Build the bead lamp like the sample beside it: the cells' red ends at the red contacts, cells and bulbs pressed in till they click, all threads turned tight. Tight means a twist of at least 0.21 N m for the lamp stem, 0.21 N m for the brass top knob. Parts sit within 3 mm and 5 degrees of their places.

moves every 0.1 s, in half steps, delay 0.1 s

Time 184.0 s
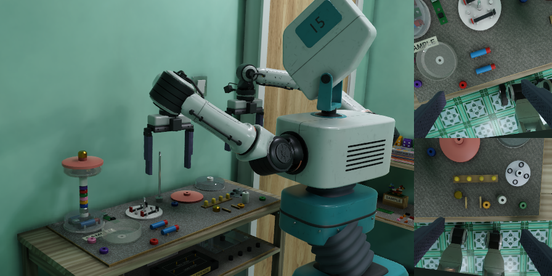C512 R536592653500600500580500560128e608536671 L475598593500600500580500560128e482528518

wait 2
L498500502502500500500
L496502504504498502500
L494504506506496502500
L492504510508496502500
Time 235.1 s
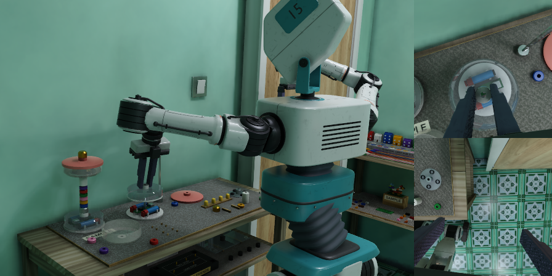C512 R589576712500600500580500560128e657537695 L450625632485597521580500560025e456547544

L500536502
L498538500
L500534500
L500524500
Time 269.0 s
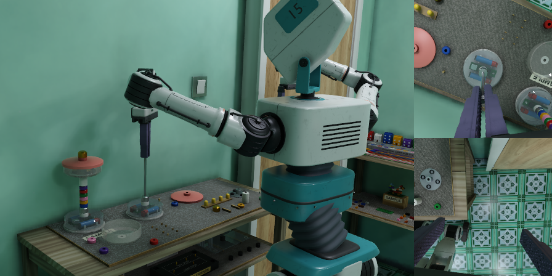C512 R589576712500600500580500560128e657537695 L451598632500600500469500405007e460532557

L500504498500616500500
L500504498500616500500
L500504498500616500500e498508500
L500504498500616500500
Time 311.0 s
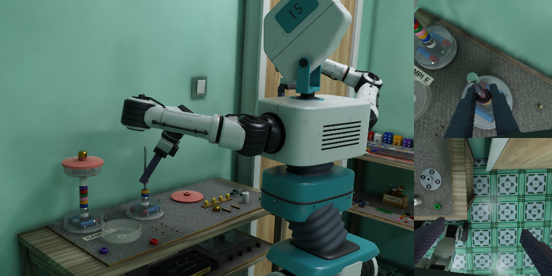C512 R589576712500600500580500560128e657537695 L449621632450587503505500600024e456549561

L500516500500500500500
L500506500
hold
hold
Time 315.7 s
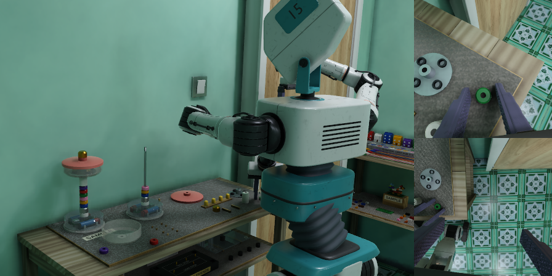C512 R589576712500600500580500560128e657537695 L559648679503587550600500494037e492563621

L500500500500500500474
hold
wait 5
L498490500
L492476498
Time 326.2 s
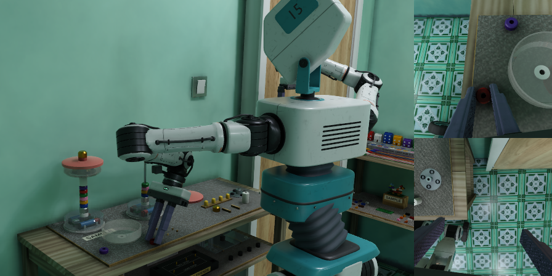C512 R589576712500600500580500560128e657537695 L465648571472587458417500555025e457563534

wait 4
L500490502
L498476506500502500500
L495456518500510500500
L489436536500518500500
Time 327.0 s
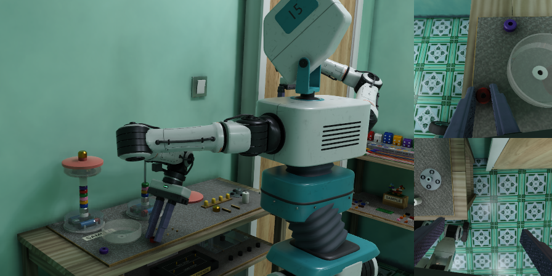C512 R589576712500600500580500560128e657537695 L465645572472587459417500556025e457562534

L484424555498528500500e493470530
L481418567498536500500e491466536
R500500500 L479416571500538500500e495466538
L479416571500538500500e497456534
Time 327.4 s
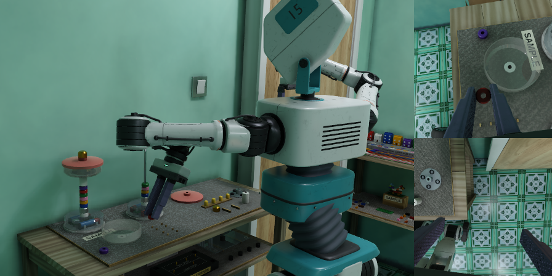C512 R589576712500600500580500560128e657537695 L462629583464587465430500572025e456557539

L479418573500538500500e501440534
L481418575500538500500e509424536
L481416575500538502500e513428532
L481416573500538502500e511448524
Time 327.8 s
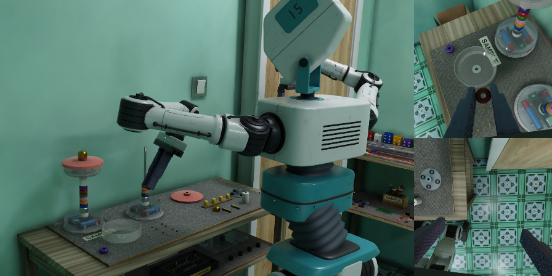C512 R589576712500600500580500560128e657537695 L457611599456587477454500589025e457544547

L481418573500538500500e509464522
L481422577500540500500e509470524
L479430583500538502500e509472530
L479442585500536502500e509474532
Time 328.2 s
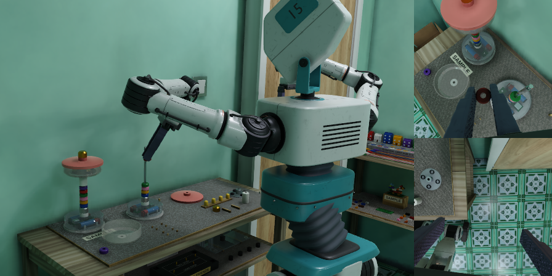C512 R589576712500600500580500560128e657537695 L453592616451587491482501598025e459534552

L485466569502530500500
L490488548502520500500
L493506524500510502500
L496512508
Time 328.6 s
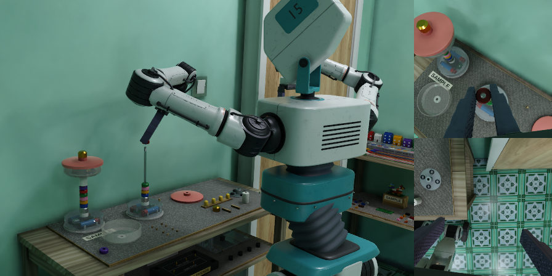C512 R589576712500600500580500560128e657537695 L449584631450587502504500600025e460530558

L500510500
hold
hold
hold
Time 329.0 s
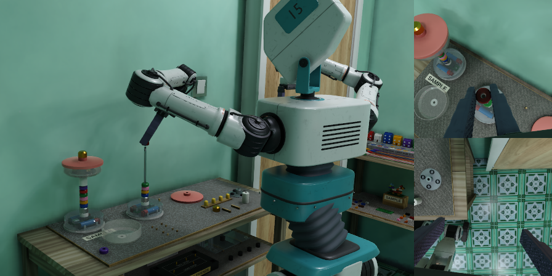C512 R589576712500600500580500560128e657537695 L449586632450586502505500600025e460531559

L500502500
L500504500502500498500
L500510500
L500514498500502500500
L500512500
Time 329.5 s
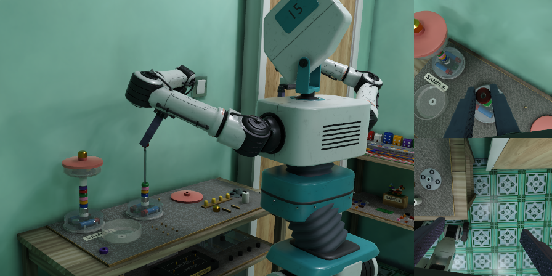C512 R589576712500600500580500560128e657537695 L449587632450587503506500600025e460532559

L500508500
hold
hold
hold
L500512500
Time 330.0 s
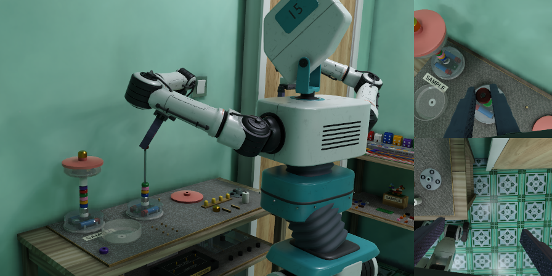C512 R589576712500600500580500560128e657537695 L449589632450587503506500600025e460532558

L500528500
L500546500
L500556500
L500562500
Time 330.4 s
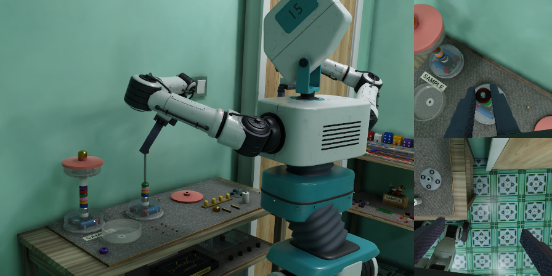C512 R589576712500600500580500560128e657537695 L449595632450587503506500600025e459535559

L500562500
L500562500e496518508
L500560500
L500554500
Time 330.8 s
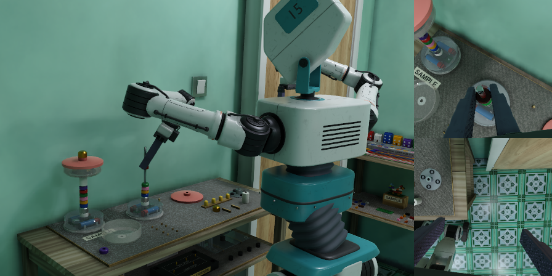C512 R589576712500600500580500560128e657537695 L449609632450587503506500600025e457540560

L500550500500500500512
L500534500
L500516502
L502506500
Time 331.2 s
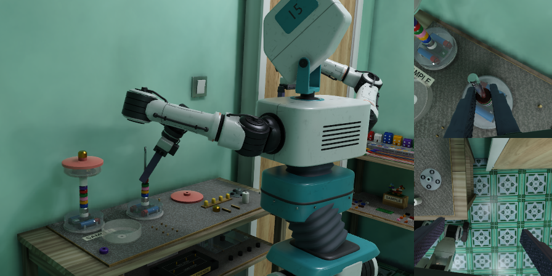C512 R589576712500600500580500560128e657537695 L449619632450586503506500600030e457544562

hold
hold
hold
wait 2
L510500500
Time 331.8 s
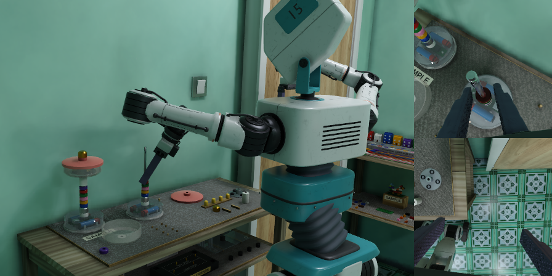C512 R589576712500600500580500560128e657537695 L449620632450587503506500600037e457544562

L522500497
L540494488500496500500
L551488476500492498500
L542486448500482500500
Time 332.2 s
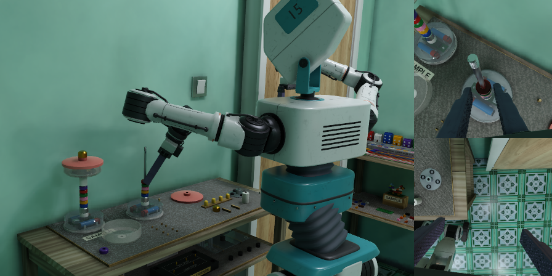C512 R589576712500600500580500560128e657537695 L454619631450587502505500600037e457543563

L521488421500472500506e499492466
L496496404500466500500
L476506393500464498500
L466514391498472498500
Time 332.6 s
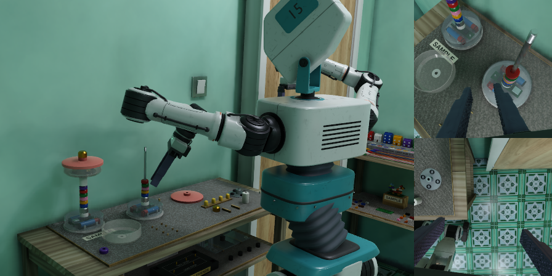C512 R589576712500600500580500560128e657536695 L459617615450586494486499599043e456543556

L460518393498480500500
L456520400498486500500
L454524402498488500500
L450528402500484502500
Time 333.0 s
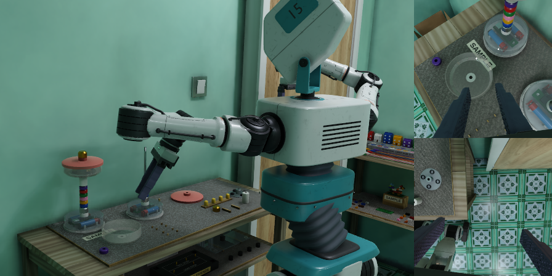C512 R589576712500600500580500560128e657537695 L450621592453587485469500595043e458551531

L450534404500478502500
L450536406498474500500
L450538410498472500500
L455540418500474502500
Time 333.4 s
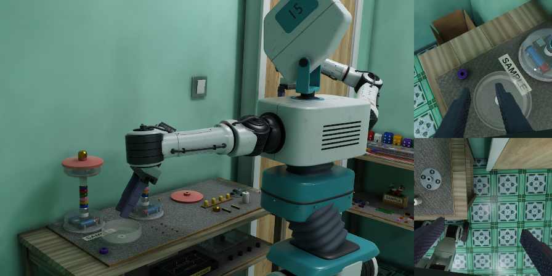C512 R589576712500600500580500560128e657537695 L440628570456587478455500589043e468561510

L461538429500478502500
L474530455498486500500
L489522480498494500500
L496510496
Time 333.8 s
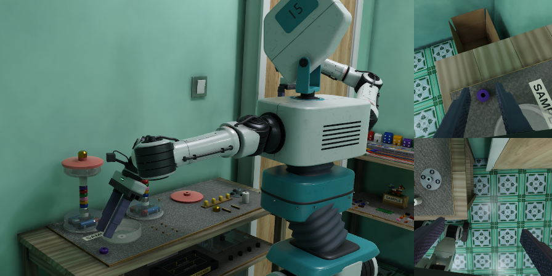C512 R589576712500600500580500560128e657537695 L431636555460587471441500581043e474565503

L500502500
hold
L500500500
L500502500
L500508498
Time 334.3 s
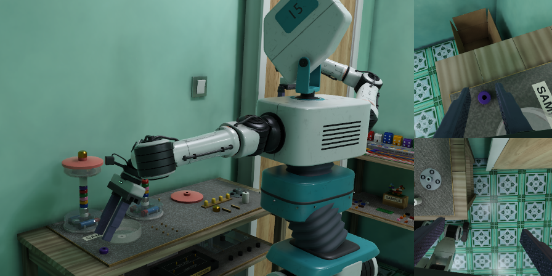C512 R589576712500600500580500560128e657537695 L431637554460587470441500580043e474564503

L500518498
L500532500502498500500
L500542500
L500538498500500500500
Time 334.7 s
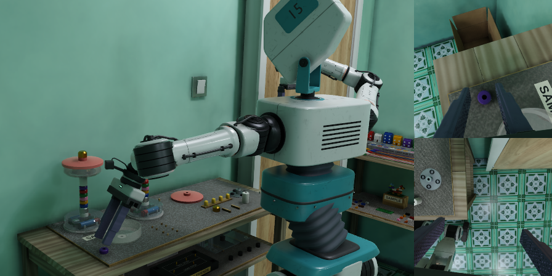C512 R589576712500600500580500560128e657537695 L431642554460587470440500580043e474564503

L500528500
L502514502
L500504500
hold
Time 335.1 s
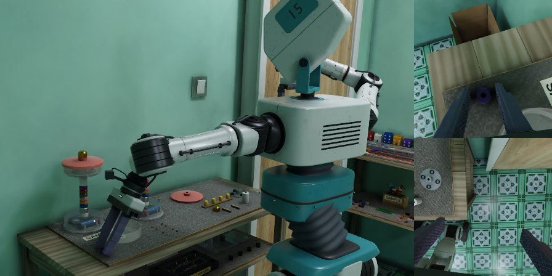C512 R589576712500600500580500560128e657537695 L431648554460587470440500580043e472563505

L500500500500500500460
L500500500500500500460
L500500500500500500460
L500500500500500500466
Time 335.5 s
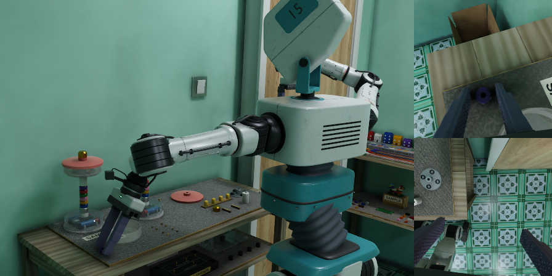C512 R589576712500600500580500560128e657537695 L431648554460587470440500580034e472563505

hold
hold
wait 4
L500490502
L502476506500502500500
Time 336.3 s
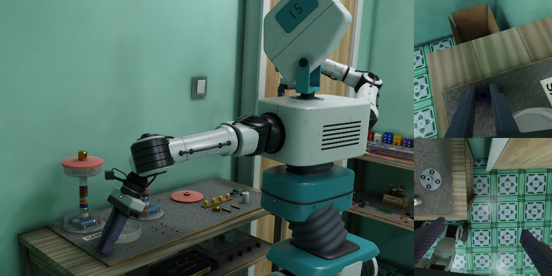C512 R589576712500600500580500560128e657537695 L431648554460587470440500580024e472563505

L505456522500506500500
L510440542500510500500
L515432563500516500500
L517428575498520500500
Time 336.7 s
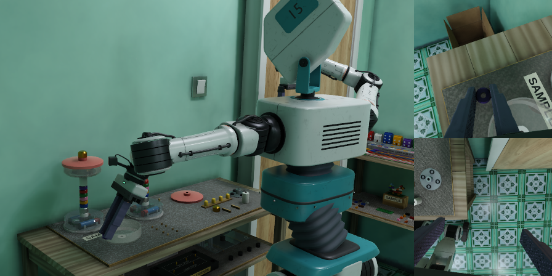C512 R589576712500600500580500560128e657537695 L432637561458587473445499584024e472563506

L517426581500522500500
L517426583500522500500
L519426583500522500500
L519426583500522500500
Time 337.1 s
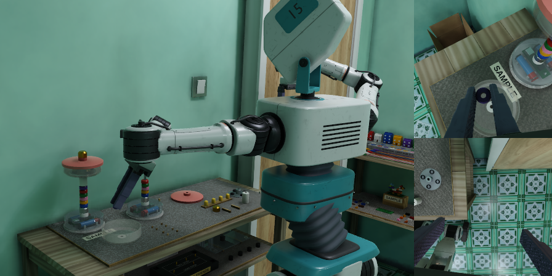C512 R589576712500600500580500560128e657537695 L436620579454587480460500592024e465559516

L519426583500522500500
L519426583500522500500e479458565
L519426581500522500500e485454565
L519428583500522500500e491450566
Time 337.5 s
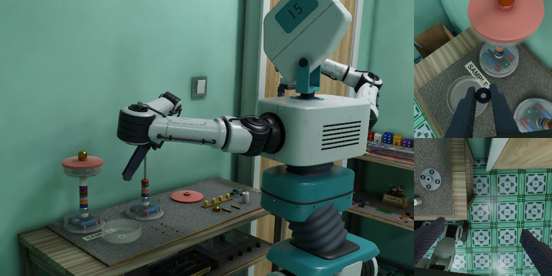C512 R589576712500600500580500560128e657536695 L441604598451587488477500597024e459551530

L519432585500524500500
L520436589500524500500
L522442593502522500500
L522454591502520500500
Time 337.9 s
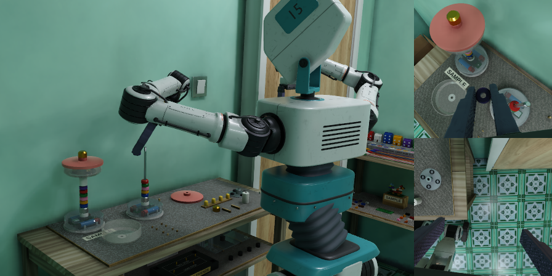C512 R589576712500600500580500560128e657537695 L445589617450587497494500600024e458540546

L519476573500518500500
L512494552500512500500
L505508526502506500500
L500512508
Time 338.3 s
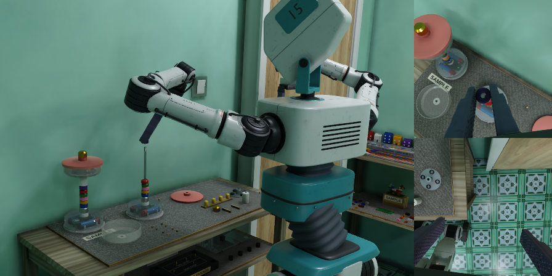C512 R589576712500600500580500560128e657537695 L449584632451587502505501600024e459535559

L500510500
hold
hold
hold
L500502500
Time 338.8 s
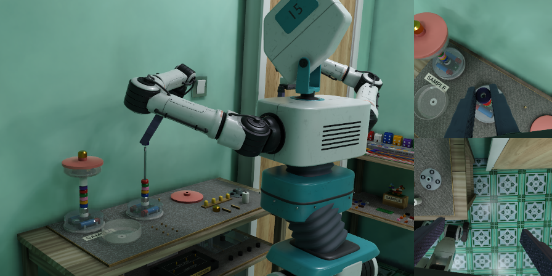C512 R589576712500600500580500560128e657537695 L449586632451587503506500600024e459536559

L500506500
L500510500
L500512500
L500512500
